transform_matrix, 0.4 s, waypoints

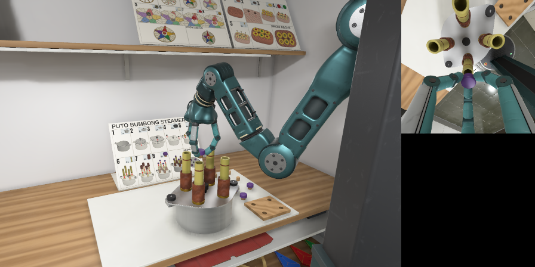R 296 318 287, 0 0 -100, -81 -58 0, 23, tips 0 -19 152, 18 10 152, -17 10 152. Base. Camera -486 351 573, 96 -4 -28, -4 -100 2
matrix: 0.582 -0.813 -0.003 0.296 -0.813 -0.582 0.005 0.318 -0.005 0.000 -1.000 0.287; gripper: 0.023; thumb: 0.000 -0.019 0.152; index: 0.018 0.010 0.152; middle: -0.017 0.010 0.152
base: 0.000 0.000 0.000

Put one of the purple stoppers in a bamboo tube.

matrix: 0.582 -0.813 -0.003 0.295 -0.813 -0.582 0.004 0.319 -0.005 0.000 -1.000 0.276; gripper: 0.008; thumb: 0.000 -0.008 0.147; index: 0.005 0.002 0.145; middle: -0.003 0.001 0.144
